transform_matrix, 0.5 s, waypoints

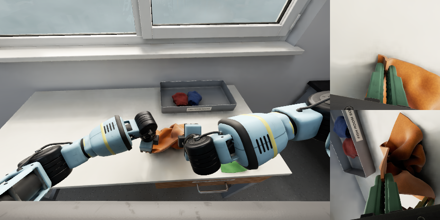R 434 -87 925, 70 1 -71, -71 -1 -70, 3. L 445 73 777, 0 1 -100, 99 -13 0, 6. Base. Head 0 48. Camera 155 0 1380, 67 0 -74, 0 -100 0
right matrix: 0.014 -0.714 0.700 0.434 -1.000 -0.007 0.012 -0.087 -0.003 -0.700 -0.715 0.925; gripper: 0.003
left matrix: 0.132 0.991 -0.001 0.445 0.991 -0.132 0.009 0.073 0.009 -0.002 -1.000 0.777; gripper: 0.006
base: 0.000 0.000 0.000
head: 0.001 0.837

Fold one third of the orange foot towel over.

right matrix: 0.013 -0.813 0.582 0.443 -1.000 -0.006 0.013 -0.095 -0.007 -0.582 -0.813 0.963; gripper: 0.000
left matrix: 0.054 0.988 0.146 0.447 0.999 -0.055 0.002 0.093 0.010 0.146 -0.989 0.864; gripper: 0.007
head: 0.000 0.836
